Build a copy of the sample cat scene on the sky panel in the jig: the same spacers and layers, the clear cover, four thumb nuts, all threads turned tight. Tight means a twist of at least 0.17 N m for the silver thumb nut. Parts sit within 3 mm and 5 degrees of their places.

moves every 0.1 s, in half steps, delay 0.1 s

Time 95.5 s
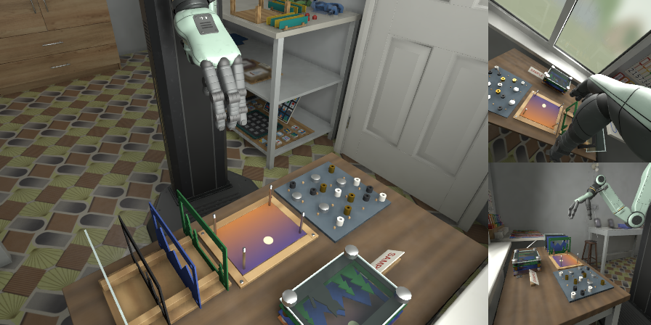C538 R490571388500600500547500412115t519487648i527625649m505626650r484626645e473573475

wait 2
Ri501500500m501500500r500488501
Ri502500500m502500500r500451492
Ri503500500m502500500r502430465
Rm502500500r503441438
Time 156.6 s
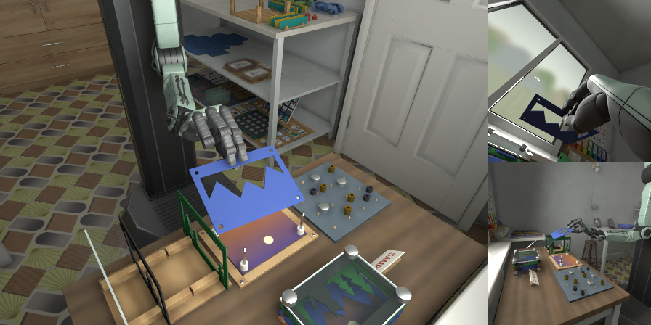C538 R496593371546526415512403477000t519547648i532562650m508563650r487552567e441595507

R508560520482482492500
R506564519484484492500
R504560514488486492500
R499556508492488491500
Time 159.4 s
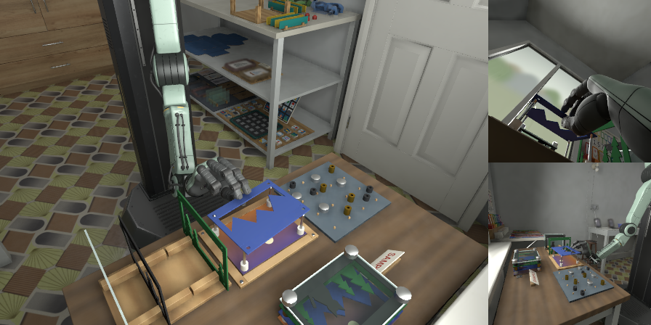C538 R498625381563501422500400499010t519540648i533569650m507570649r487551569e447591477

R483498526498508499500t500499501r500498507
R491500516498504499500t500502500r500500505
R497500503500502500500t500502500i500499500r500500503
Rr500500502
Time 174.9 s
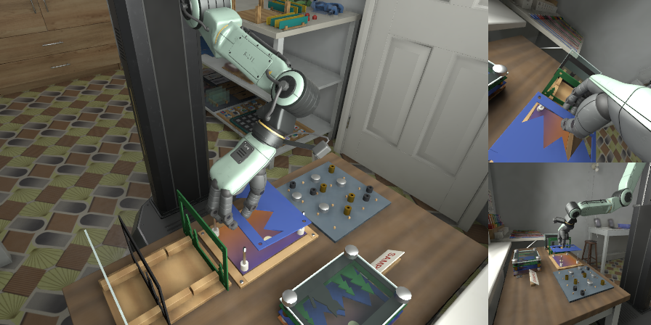C538 R498620359496600499418497443016t519538648i531573650m508574650r487551567e478541450

R523500480499432497500
R526500485499434497500
R527500490497436497500
R528500492497438497500
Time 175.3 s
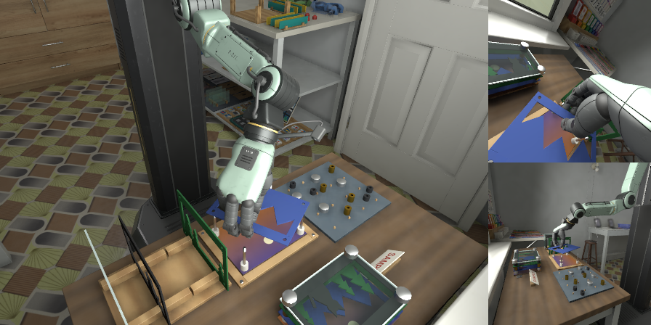C538 R503620355497600498457497410016t519538648i531573650m508574650r487551567e472543457

R525500495499442497500
R526500498499448497500
R523500501499452497500
R522500503501452498500
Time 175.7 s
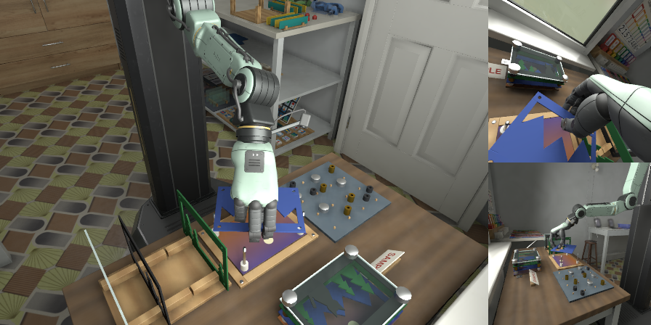C538 R509620353499600497500497400016t519538648i531573650m508574650r487551567e468544461

R520500504501452498500
R520498504501454498500
R519498506501458496500
R517498506499464496500
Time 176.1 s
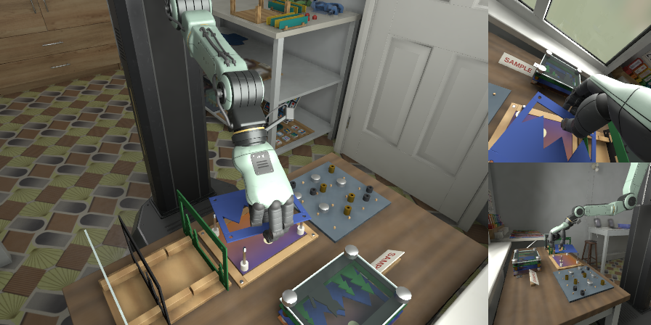C538 R514620355500600497536497407016t519538648i531573650m508574650r487551567e467544461

R513500506499472497500
R507500504501482498500
R504500501503490499500
R502500501
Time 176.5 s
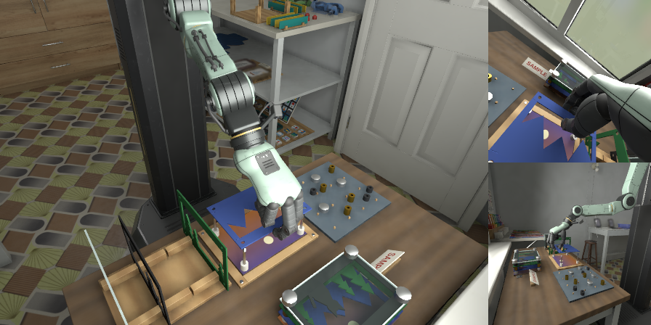C538 R517620356502600496556496417016t519538648i531573650m508574650r487551567e467544459

hold
hold
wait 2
R499504502499500502500
R501508503
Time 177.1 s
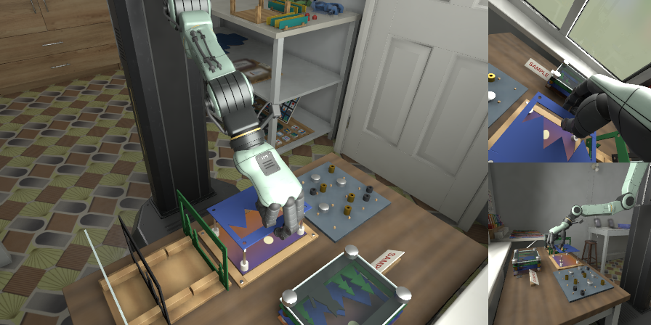C538 R517620356502600497557497418016t519538648i531573650m508574650r487551567e467544459

R501512504501500503500
R501510503501500504500
R501506503
hold
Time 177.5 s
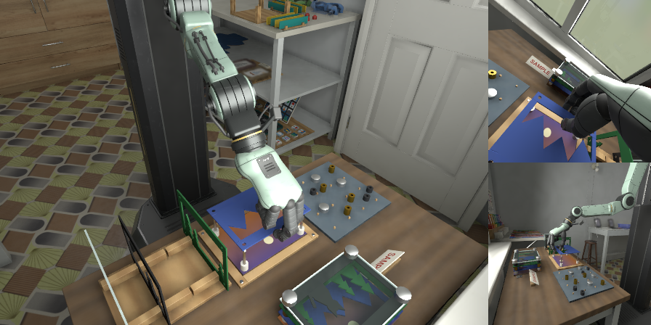C538 R517622357500600497557498418016t519538648i531573650m508574650r487551567e467544458

hold
hold
hold
R500504500
R500510500
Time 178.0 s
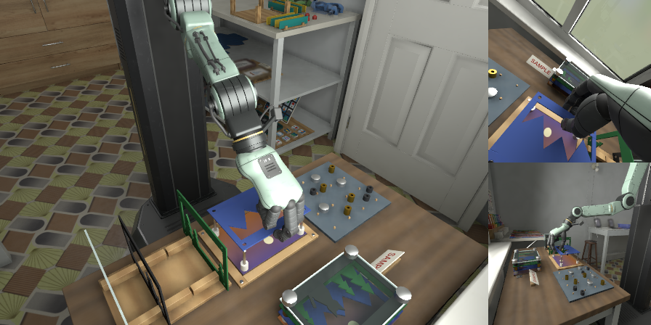C538 R517622357499600497557498418016t519538648i531573650m508574650r487551567e467544458

R501512498501498498500t504523492
R501510498
R500506500
hold
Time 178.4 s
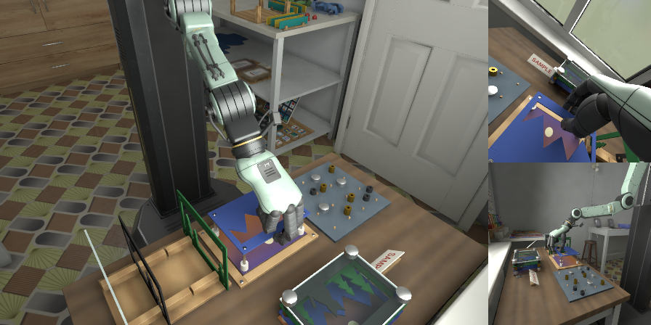C538 R517625356500600498558498418016t519539648i531574650m508574650r487551567e467544457

hold
hold
hold
R500508500
R500518500
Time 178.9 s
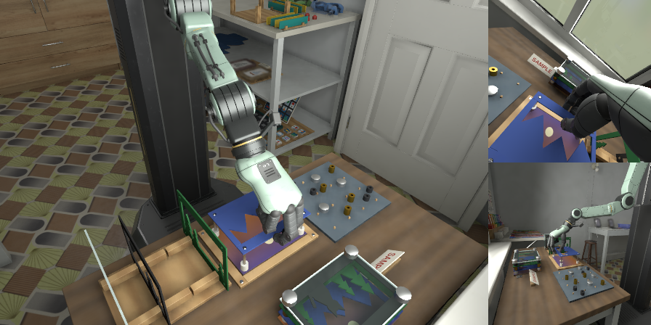C538 R517625357500600497558498418016t519539648i531574650m508574650r487551567e467544457

R500528500
R500536500
R500538500
R500532500
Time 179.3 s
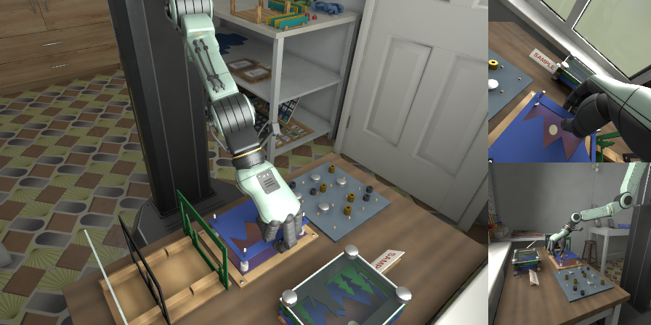C538 R517632357500600498558498418016t519539648i531574650m508574650r487551567e468543455

R500522500
R499512502
R499504502
R500502500
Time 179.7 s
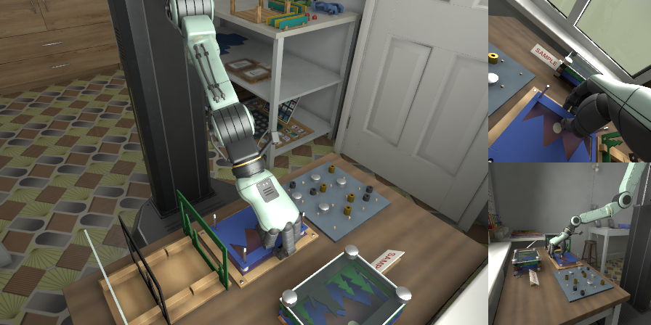C538 R517636357500600498558498418016t519539648i531574650m508574650r487551567e469543453

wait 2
Rt502517495i498492498m500492497
Rt500506498i499497499m500497499
Rt500499500i500501500m500501500
hold
Rm500501500
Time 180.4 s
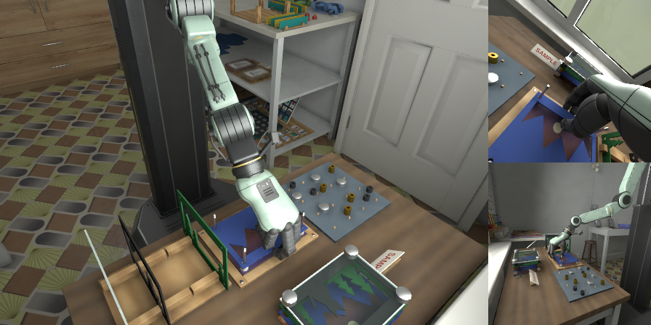C538 R517636357500600498558498418018t519537648i531575650m508575650r487551567e469543453

Rt501500500i500501500m500501500
Rt500498500i500503500m500503500
Rt500495500i500505500m500505500r500499504
Rm500504500r500497507
Ri500502500m500502500r500498509
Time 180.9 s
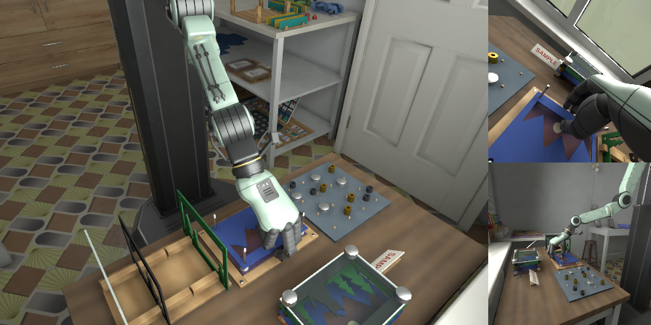C538 R517637357500600498558498418027t519533649i531579650m508580650r487550569e469543453

Rr500499507
Rr500500505
Rr500500503
hold
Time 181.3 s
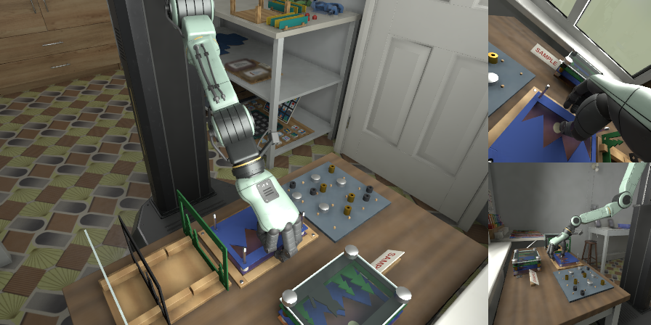C538 R517637357500600498558498418030t519532649i531580650m508581650r487549579e469543453

R500498500
R500486500
R500472500
R499452502
R501432503
